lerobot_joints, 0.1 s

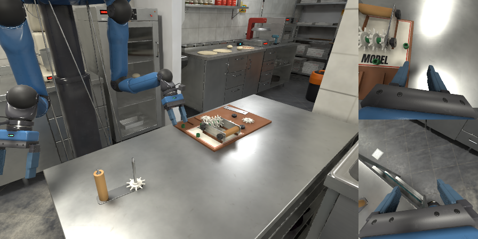R joints 13 -14 133 -18 -92 -149, 397 -361 97, 35 -40 -85, -75 -66 0, 94. L joints 15 -15 127 16 -78 155, 452 256 70, 59 -12 -80, -19 -98 1, 48. Torso joints 723. Base. Camera 1068 -339 509, -65 62 -45, 69 72 1
{"right_j1.pos": 13.3, "right_j2.pos": -13.8, "right_j3.pos": 132.6, "right_j4.pos": -18.0, "right_j5.pos": -91.8, "right_j6.pos": -149.4, "right_grip.pos": 100, "left_j1.pos": 15.4, "left_j2.pos": -15.3, "left_j3.pos": 126.6, "left_j4.pos": 16.1, "left_j5.pos": -77.9, "left_j6.pos": 155.3, "left_grip.pos": 51, "t1.pos": 723.1, "forward.pos": 0.0, "left.pos": 0.0, "turn_left.pos": 0.0}

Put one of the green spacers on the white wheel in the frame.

{"right_j1.pos": 13.3, "right_j2.pos": -13.7, "right_j3.pos": 132.5, "right_j4.pos": -18.0, "right_j5.pos": -91.8, "right_j6.pos": -149.4, "right_grip.pos": 100, "left_j1.pos": 21.1, "left_j2.pos": -17.3, "left_j3.pos": 127.3, "left_j4.pos": 15.6, "left_j5.pos": -75.8, "left_j6.pos": 155.0, "left_grip.pos": 51, "t1.pos": 723.1, "forward.pos": 0.0, "left.pos": -0.1, "turn_left.pos": 0.0}
